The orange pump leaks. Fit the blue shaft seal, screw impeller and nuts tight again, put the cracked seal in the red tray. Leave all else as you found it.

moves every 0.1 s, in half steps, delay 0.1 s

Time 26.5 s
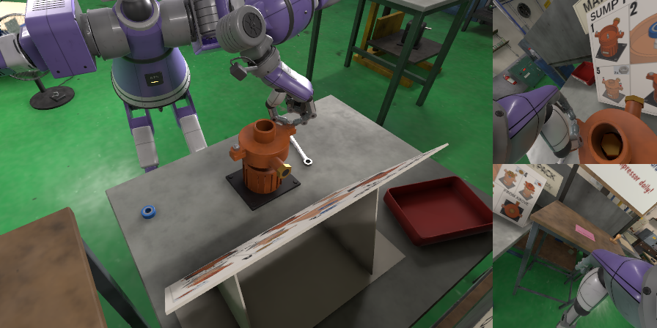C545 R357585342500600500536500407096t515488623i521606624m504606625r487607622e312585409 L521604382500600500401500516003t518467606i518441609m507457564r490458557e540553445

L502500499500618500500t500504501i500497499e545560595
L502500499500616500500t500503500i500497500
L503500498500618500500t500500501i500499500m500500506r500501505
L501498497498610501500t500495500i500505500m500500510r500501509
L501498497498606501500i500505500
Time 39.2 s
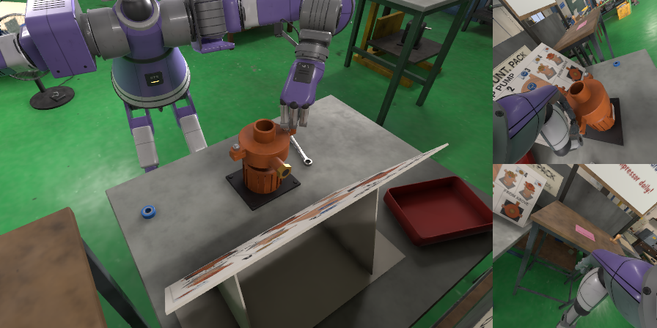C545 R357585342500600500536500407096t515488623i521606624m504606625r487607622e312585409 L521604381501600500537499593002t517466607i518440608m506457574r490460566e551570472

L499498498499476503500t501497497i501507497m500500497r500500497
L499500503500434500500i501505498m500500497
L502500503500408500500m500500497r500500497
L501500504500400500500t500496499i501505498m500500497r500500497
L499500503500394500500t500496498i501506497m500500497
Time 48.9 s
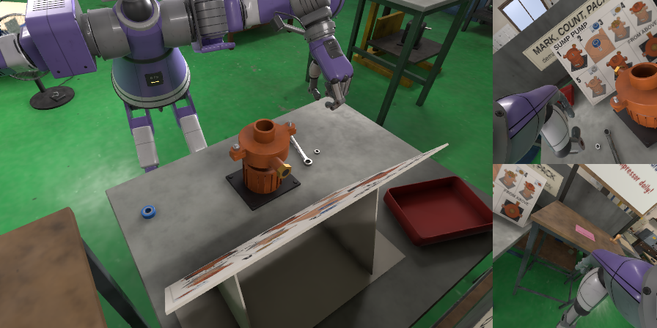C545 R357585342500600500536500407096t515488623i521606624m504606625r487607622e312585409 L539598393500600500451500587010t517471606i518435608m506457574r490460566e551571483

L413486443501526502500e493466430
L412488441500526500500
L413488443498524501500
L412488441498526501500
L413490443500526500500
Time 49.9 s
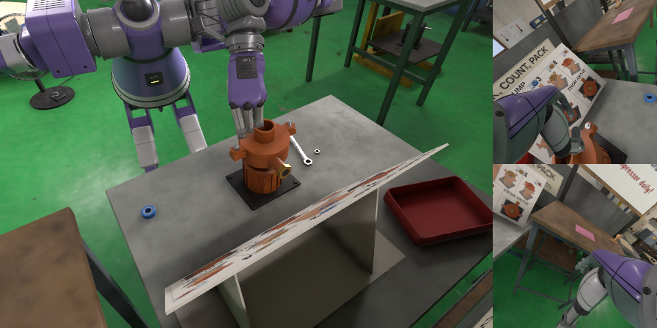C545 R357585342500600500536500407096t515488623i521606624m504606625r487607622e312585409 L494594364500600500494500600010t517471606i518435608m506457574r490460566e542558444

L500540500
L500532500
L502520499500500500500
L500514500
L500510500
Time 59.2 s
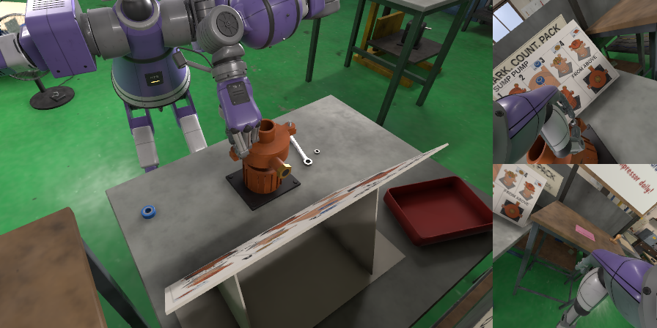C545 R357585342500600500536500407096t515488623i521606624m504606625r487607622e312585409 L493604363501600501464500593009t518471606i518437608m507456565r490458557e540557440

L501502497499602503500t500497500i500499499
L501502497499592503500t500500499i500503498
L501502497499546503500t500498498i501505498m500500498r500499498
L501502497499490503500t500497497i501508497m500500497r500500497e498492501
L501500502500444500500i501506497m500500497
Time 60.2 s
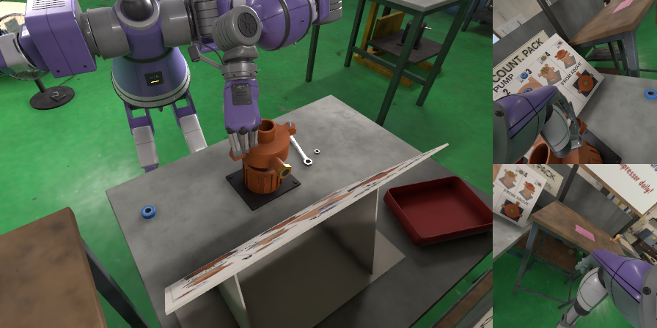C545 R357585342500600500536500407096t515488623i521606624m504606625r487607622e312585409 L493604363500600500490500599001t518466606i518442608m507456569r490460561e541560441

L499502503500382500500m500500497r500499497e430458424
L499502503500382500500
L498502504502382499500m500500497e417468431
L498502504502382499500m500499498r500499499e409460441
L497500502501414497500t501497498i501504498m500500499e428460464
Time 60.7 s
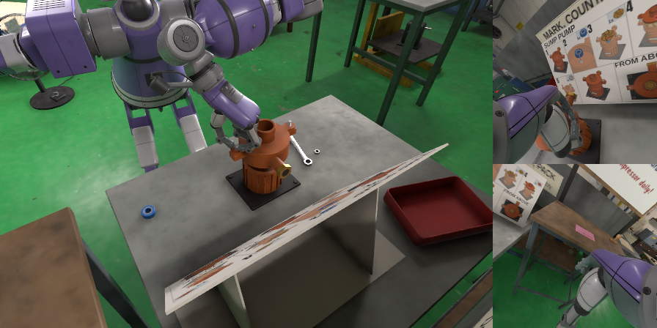C545 R357585342500600500536500407096t515488623i521606624m504606625r487607622e312585409 L493604363499600500404499527002t518466606i518442608m507456565r490459557e523550422

L498498501501478497500t500499500i500501500m500500501r500500501
L500498500500540500500t500501500i500499500r500501501
L503498501501584502500t500502500i500498500e547492545
L502500499500606500500t500503501i500498500m500500501
L500500500500616500500t500504501i500497500e585536565
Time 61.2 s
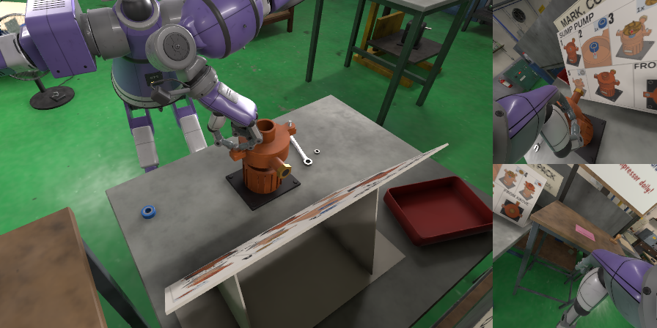C545 R357585342500600500536500407096t515488623i521606624m504606625r487607622e312585409 L493604363500600500403500522004t518467606i518441609m507456565r490459558e519544423

L501500497500620500500t499505501i499496499e594568567
L502500496500616500500t499501499
L502500496498614501500t500494499i501505499m499500509r500501508
L501498497498610501500t500494499i500505500
L502500499499604503500m500500507r500500507e531538542
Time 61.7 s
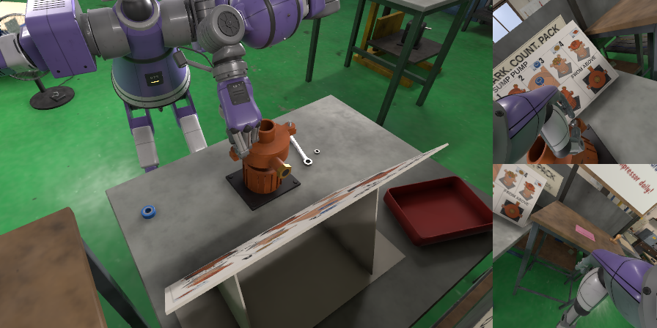C545 R357585342500600500536500407096t515488623i521606624m504606625r487607622e312585409 L493604363501600501475499597008t517470606i518437608m506456567r490460559e540557440

L501502497499602503500t500499500i500499500
L501502497499594503500t500501499i500503498
L501502497498548501500t500498498i501505497m500500498r500500498
L501500497498492501500t500496498i501506497m500500497r500500497
L501500502501444502500t501497499i501504499m500500497e497476507
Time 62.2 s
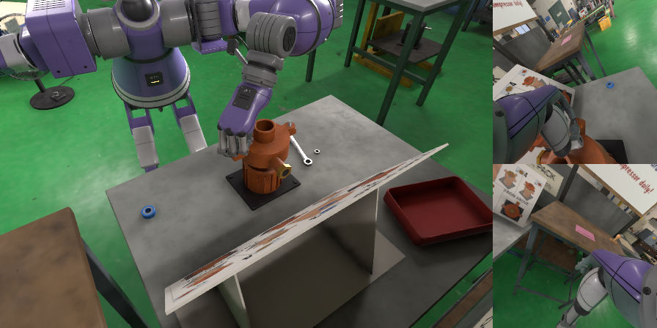C545 R357585342500600500536500407096t515488623i521606624m504606625r487607622e312585409 L493604362501600500552500585003t518467606i518441607m507456573r490460566e544566445

L499500503501418502500t501496499m500500497r500500497
L499500503500402500500t501497499m500500497r500500497e483480475
L499502503500392500500i500505498m500500497
L499502503500384500500t500497499m500500497r500500497
L499500503499382498500t501496498i501506497m500500497e440458425
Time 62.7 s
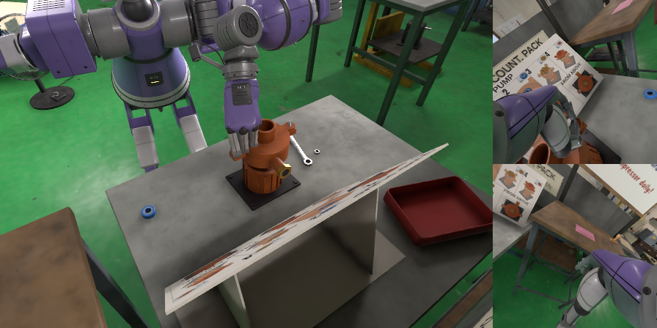C545 R357585342500600500536500407096t515488623i521606624m504606625r487607622e312585409 L493604363499600501480499598001t518466605i519442608m507456568r490460561e541560441

L499500503499382498500m500500497r500499497e428456423
L499500503502380499500t500495498i501507497m500500497e421464423
L497502502502382499500t500495498e415464432
L497502502502382499500m500499498r500499499e410460442
L497500502501414497500t501497499i501504498m500499500e428462464
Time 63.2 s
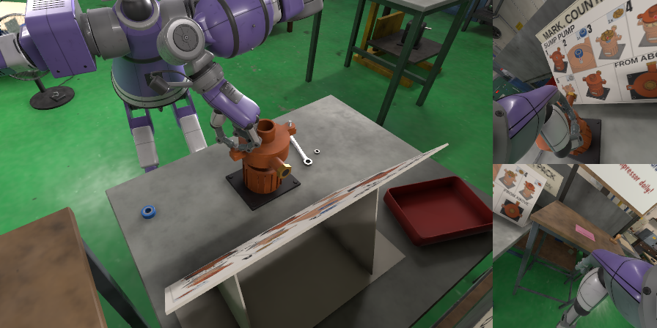C545 R357585342500600500536500407096t515488623i521606624m504606625r487607622e312585409 L493604363499600500407499537001t518466606i518442608m507456564r490459557e523550422

L498500501501478497500t501500500i500501500m500500501r500500501
L501498502500540500500t500501500i500499500r500501501
L503498501501586502500t500502500i500498500e550492546
L502500499500608500500t500503501i500497500
L501502497500616500500t500504501e584538564
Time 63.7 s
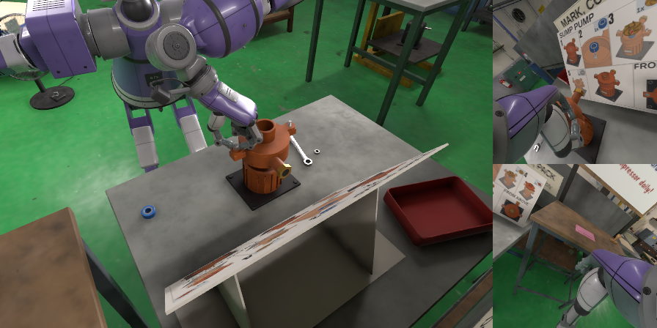C545 R357585342500600500536500407096t515488623i521606624m504606625r487607622e312585409 L493604364500600500403499523003t518467606i518440608m507456564r490459558e520544423

L501500497500616500500t500503500i500497500e590568565
L503500498500614500500t500501499m500500502r500500501
L503500498498616501500t499495500i500505500m500500510r500501508
L501500497498610501500i500505500e546540561
L501500497499608503500i500505500
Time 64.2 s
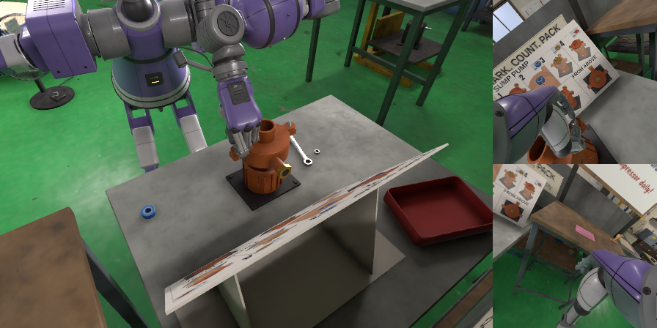C545 R357585342500600500536500407096t515488623i521606624m504606625r487607622e312585409 L493604363501600501474499597007t518470606i518438608m507456567r490459560e540557440

L501500497499602503500t500499500i500501499
L501502497499594503500t500500499i501503498m499500500
L501502497498562501500t500498498i501505497m500500497r500499498
L499502498498526501500t500496497i501507497r500500497
L500500500501506502500t500497498i500504498m500500497
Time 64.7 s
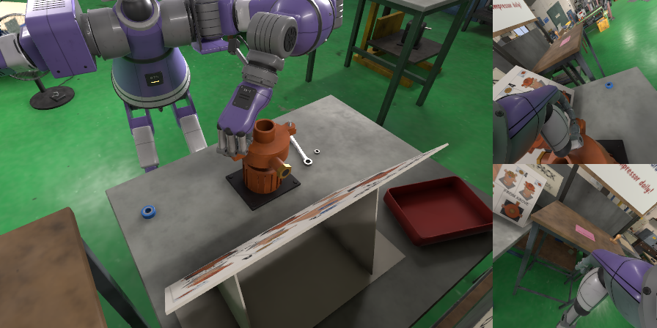C545 R357585342500600500536500407096t515488623i521606624m504606625r487607622e312585409 L493604362500600500556500583002t518467606i519442608m506456574r490460565e544566445

Lt500497499i500503499m500500497r500500497
Lt500498499m500500497r500500497
L500500500500498500500m500500497
L500500500500484500500m500500497r500499498
L500500500500464500500
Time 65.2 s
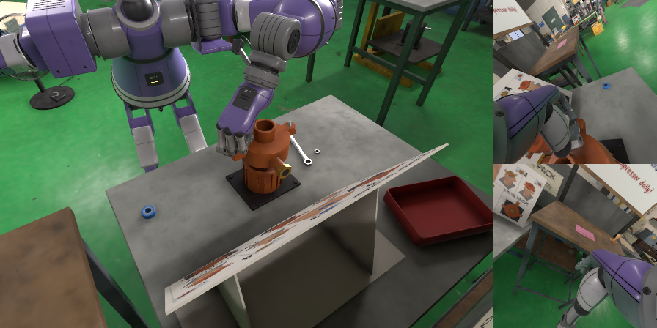C545 R357585342500600500536500407096t515488623i521606624m504606625r487607622e312585409 L493604362500600500558500582002t518466606i518442608m507456569r490460560e544567445

L501500502500438500500e498470511
L501502502500418500500
L499502503500402500500t501497498i501504498m500500499r500499499e484480477
L499500503500392500500i501505498m500499498r500499498
L499500503500386500500t501496498i501506497
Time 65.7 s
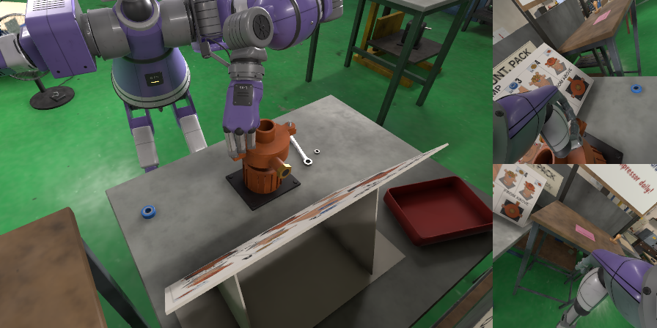C545 R357585342500600500536500407096t515488623i521606624m504606625r487607622e312585409 L493604363500600500500500600002t517466606i518442608m507456566r490458559e543561444

L499500503500382500500i501507497m500499498r499499498
L499500503502382499500t500495498m500500498e427456421
L499500503502382499500
L497502502502384499500r500500499e416462433
L497502502502382499500e409456443
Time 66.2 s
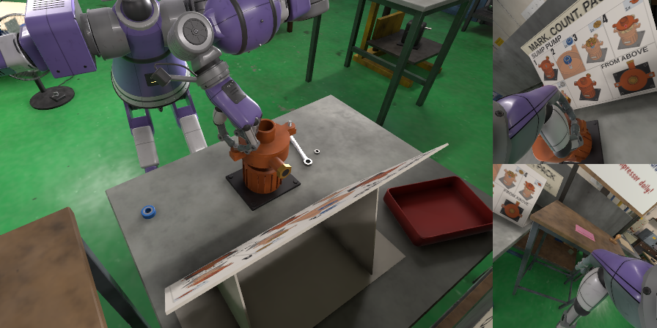C545 R357585342500600500536500407096t515488623i521606624m504606625r487607622e312585409 L493604363499600500412499547002t518466606i518442608m507455563r489457557e528552426

L497500502501414497500t501497498i501504498e428460464
L498498501502480499500t501500500i500501500r500500501
L500498500501540502500t500501500i500499500r500500501
L502498499500584500500t500502500i500498500e547492545
L502500499500608500500t500503500i500498499
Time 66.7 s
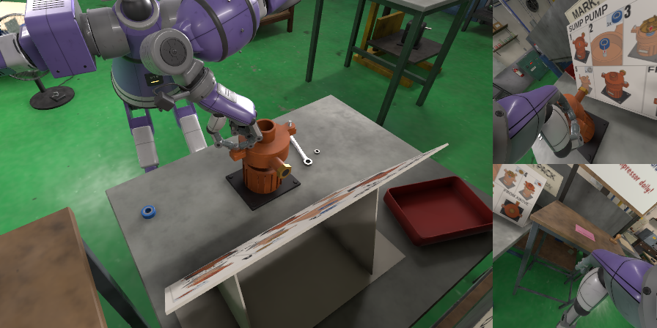C545 R357585342500600500536500407096t515488623i521606624m504606625r487607622e312585409 L492604364500600500400500498002t518466606i518442609m507455563r489457556e516545420

L500500500500618500500t500503500i500497499e588540566
L502500499500616500500t499504500i499496499e590566565
L503502498500618500500t499502500i499497500
L501500497501614502500t499495500i500505500m500501511r501503509
L499498498499608503500t500495500i501505500
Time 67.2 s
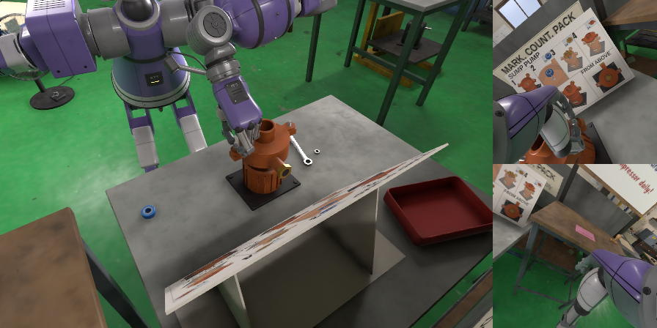C545 R357585342500600500536500407096t515488623i521606624m504606625r487607622e312585409 L493604363501600501455500589010t518471606i518437608m507455563r489457557e537554437

L501500497499604503500i501505500e531536542
L501502497499600503500t500497500i500500499
L501502497499596503500t500501500i500501499
L501502497499548503500t500500499i500503498
L501502497499490503500t501498498i501506498m500500497r500500497
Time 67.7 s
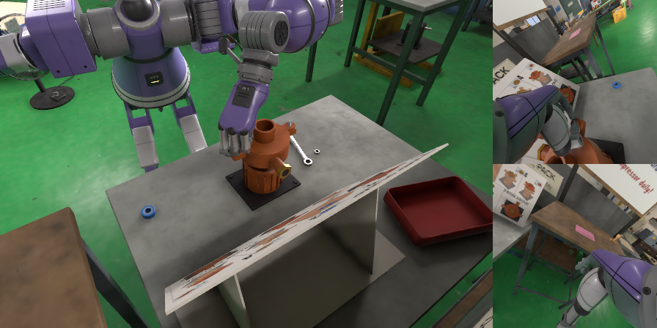C545 R357585342500600500536500407096t515488623i521606624m504606625r487607622e312585409 L493604363501600500548499588002t517466606i518440608m507456574r490460566e544565445

L500502500500444500500t501496498i501506498
L499500503500416500500m500500497
L501502504500402500500t500494498i501506498m500500497r500500497e485480478
L499502503500392500500m500500497
L499502503500386500500i501507497m500500497r500500497
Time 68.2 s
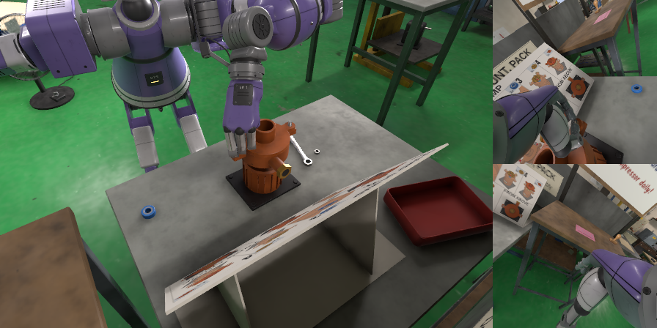C545 R357585342500600500536500407096t515488623i521606624m504606625r487607622e312585409 L493604363500600500499500600002t518466606i518442608m507456570r490460562e543561444

L499502503500384500500m500500497r500500497e441460427
L499502503500380500500m500500497e428456423
L498502504502380499500m500500497r500499497e420460424
L498502504502384499500e415464432
L497502502502382499500m500499498e413462443
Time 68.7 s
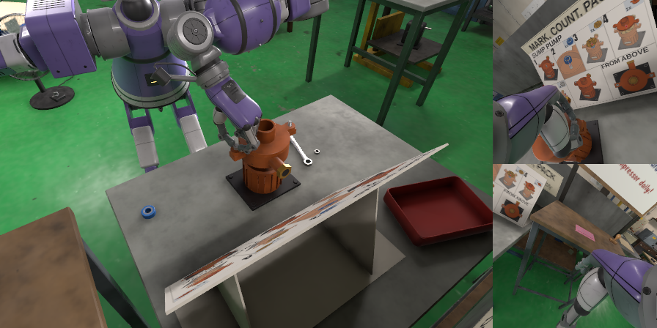C545 R357585342500600500536500407096t515488623i521606624m504606625r487607622e312585409 L493604363499600500412499547001t517466606i518442608m507456565r490460558e527552426

L497502502501412497500t501497499i501504499m500500499e428462464
L498500501501478497500t500499500i500501500m500500501r500501501
L500498500502540499500t500501500i500499500
L502500499500586500500t500502500i500498500e550492546
L502502499500608500500t500503500i500498500
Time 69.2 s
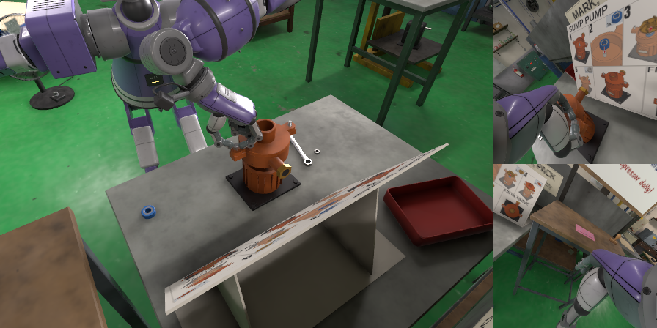C545 R357585342500600500536500407096t515488623i521606624m504606625r487607622e312585409 L492604364500600500400500505002t518466606i518441609m507456565r490460557e516544420

L502500499500614500500t500503500i500497500e587540564
L502500499501616502500t499504500i499497499e595568569
L503500498501618502500t499501500i499497499
L501498497498616501500t500495500i500506499m499500509r500500508
L501500497498612501500t501495501i501505500
